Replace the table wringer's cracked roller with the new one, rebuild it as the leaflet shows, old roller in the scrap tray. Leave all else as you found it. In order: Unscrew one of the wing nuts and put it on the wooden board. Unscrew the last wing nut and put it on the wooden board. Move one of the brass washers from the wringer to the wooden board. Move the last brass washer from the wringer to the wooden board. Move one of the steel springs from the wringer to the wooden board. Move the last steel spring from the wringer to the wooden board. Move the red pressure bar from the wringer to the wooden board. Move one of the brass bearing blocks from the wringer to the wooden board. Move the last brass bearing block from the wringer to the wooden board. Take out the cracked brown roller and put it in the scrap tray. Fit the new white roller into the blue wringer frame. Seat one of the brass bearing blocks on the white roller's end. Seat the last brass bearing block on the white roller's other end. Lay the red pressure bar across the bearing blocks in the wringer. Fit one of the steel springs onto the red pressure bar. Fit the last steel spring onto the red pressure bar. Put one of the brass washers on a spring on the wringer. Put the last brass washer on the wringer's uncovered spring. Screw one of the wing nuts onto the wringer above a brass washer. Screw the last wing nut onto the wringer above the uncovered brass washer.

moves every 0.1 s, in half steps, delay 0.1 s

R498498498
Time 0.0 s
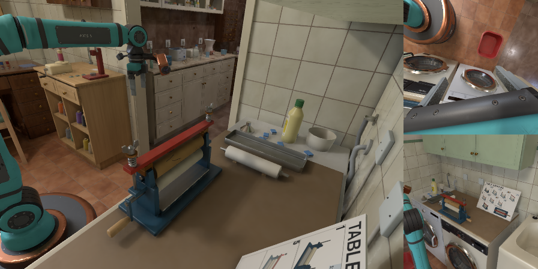C529 R433587488500600500510500599110

B502503500
B507510500
R498498500 B514520500
B521530500
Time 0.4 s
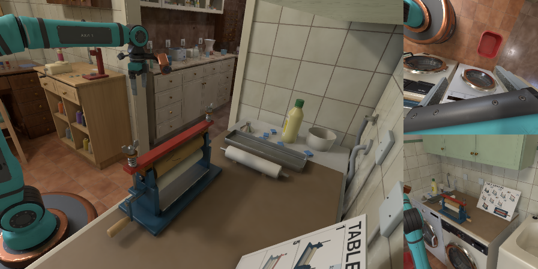C529 R436587491500600500510500599110

B527539500
B533546500
B537552501
B540557501
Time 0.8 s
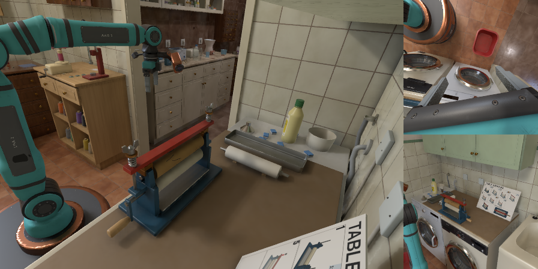C529 R450587508500600500510500599110

B541559500
B541558500
B539556500
B536552501
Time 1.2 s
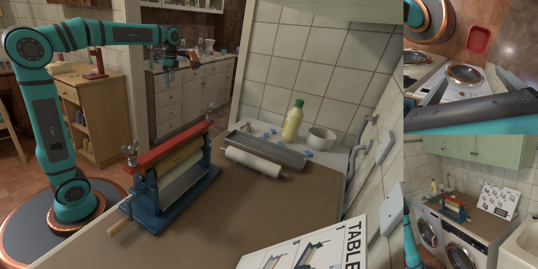C529 R469587529500600500510500599110

B532546500
B527538500
B521530500
B514520501
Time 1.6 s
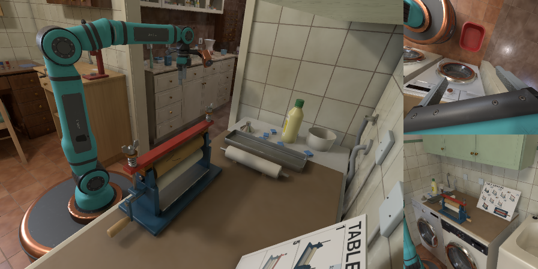C529 R481587544500600500510500599110

hold
hold
hold
R498488482500498500500 B500501500
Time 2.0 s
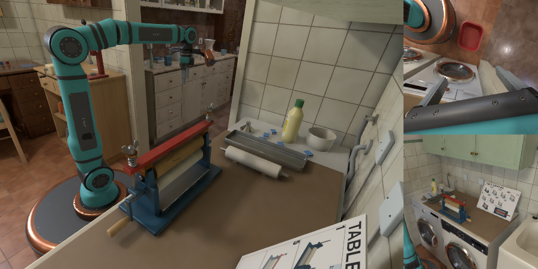C529 R483587546500600500510500599110

R496476461500494500500
R491456424500490500500
R486438394500486500500
R484428375500484500500
